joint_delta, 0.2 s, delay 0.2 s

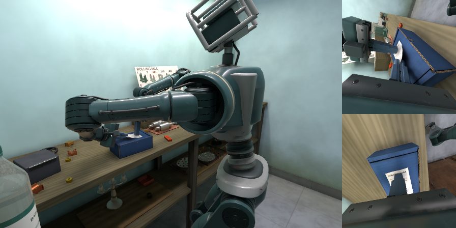R joints 96 21 -105 94 -86 67 4, 469 -18 84, 6 16 -99, -93 38 0, 0. L joints 87 37 -118 80 -2 48 -20, 493 46 87, -10 -92 -38, 4 38 -93, 2. Torso joints 408. Base. Camera -124 724 449, 45 -85 -27, -88 -47 0

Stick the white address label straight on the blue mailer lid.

R495499497499495495500501 L500500500496500504501514 B500500500
